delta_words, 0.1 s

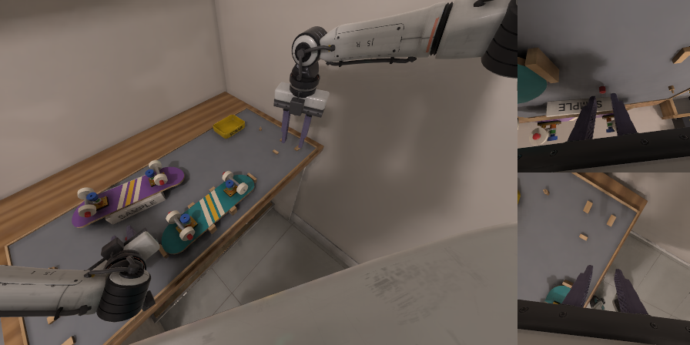R 108 403 446, 0 100 0, 92 0 -40, 44. L -370 508 180, -59 57 56, -69 0 -72, 29. Base. Camera 1349, 0 79 62, 100 0 0

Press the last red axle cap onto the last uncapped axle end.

R right 0 L down 12 cw 1 B500500500
